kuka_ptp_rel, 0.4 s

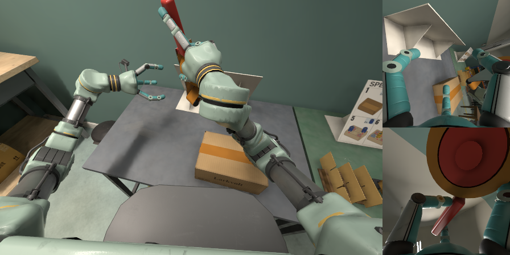R joints 54 1 -45 133 26 -113 -32, 542 27 466, 96 29 3, -28 93 -24, 121, tips 0 5 129, 82 52 138, -92 48 135. L joints 45 36 -22 84 -100 71 -69, 644 170 273, 46 -85 -25, 12 -23 97, 112, tips 0 64 147, 55 -32 146, -55 -32 147. Torso joints 367. Base. Head 3 50. Camera 105 3 637, 64 4 -77, 5 -100 0

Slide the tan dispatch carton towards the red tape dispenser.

R: PTP_REL {A1 -0.15, A2 -0.19, A3 0.08, A4 0.26, A5 0.11, A6 -0.37, A7 0.08}
R: GRIP(118.6)
L: PTP_REL {A1 -0.08, A2 0.07, A3 0.04, A4 0.27, A5 -0.05, A6 -0.05, A7 0.18}
L: GRIP(111.4)
SET_base({forward 9.3, left -17.7, turn_left 2.63})
